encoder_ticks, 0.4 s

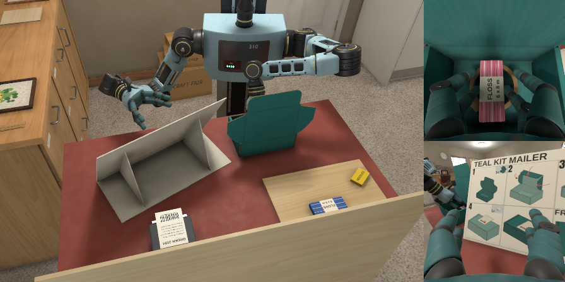R joints 2 25 43 119 -73 90 -132, 423 -312 139, 56 82 -7, 82 -57 -5, 112, tips 19 -66 131, 19 66 131, -19 66 131, -19 -66 131. L joints 111 25 -100 127 -107 93 26, 421 62 49, 55 16 -82, 27 -96 0, 61, tips 19 38 131, 19 -38 131, -19 -33 132, -19 24 135. Torso joints 559. Base. Camera 1354 -88 975, -69 -2 -72, -3 100 0
2075,2327,2542,3400,1215,3067,550,112,19,-66,131,19,66,131,-19,66,131,-19,-66,131,3313,2336,908,3493,835,3111,2348,61,19,38,131,19,-38,131,-19,-33,132,-19,24,135,559,0,0,2048

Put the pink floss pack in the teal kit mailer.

2075,2327,2541,3399,1215,3067,550,112,19,-66,131,19,66,131,-19,66,131,-19,-66,131,3303,2333,897,3496,820,3106,2357,61,19,39,131,19,-39,131,-19,-23,131,-20,13,133,559,0,0,2048
